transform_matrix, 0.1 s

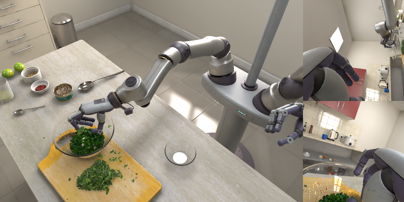R 877 -164 110, 58 4 -82, 72 -50 49, 21, tips 17 22 116, 26 82 114, 5 36 97, -11 30 87. L 499 328 263, 93 -7 -36, -15 82 -55, 32, tips 16 -27 137, 25 -76 138, 6 -75 138, -14 -77 133. Camera 1040 409 831, -45 -53 -72, -76 65 0
right matrix: 0.387 0.719 0.577 0.877 0.868 -0.496 0.036 -0.164 0.312 0.487 -0.816 0.110; gripper: 0.021; thumb: 0.017 0.022 0.116; index: 0.026 0.082 0.114; middle: 0.005 0.036 0.097; ring: -0.011 0.030 0.087
left matrix: -0.332 -0.147 0.932 0.499 -0.568 0.820 -0.073 0.328 -0.753 -0.553 -0.356 0.263; gripper: 0.032; thumb: 0.016 -0.027 0.137; index: 0.025 -0.076 0.138; middle: 0.006 -0.075 0.138; ring: -0.014 -0.077 0.133

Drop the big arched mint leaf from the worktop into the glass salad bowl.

right matrix: 0.387 0.719 0.578 0.866 0.868 -0.496 0.036 -0.165 0.312 0.487 -0.816 0.125; thumb: 0.017 0.021 0.116; middle: 0.005 0.036 0.098; ring: -0.011 0.031 0.088
left matrix: -0.332 -0.147 0.932 0.499 -0.568 0.820 -0.073 0.328 -0.753 -0.553 -0.355 0.263; middle: 0.005 -0.075 0.137; ring: -0.014 -0.078 0.134
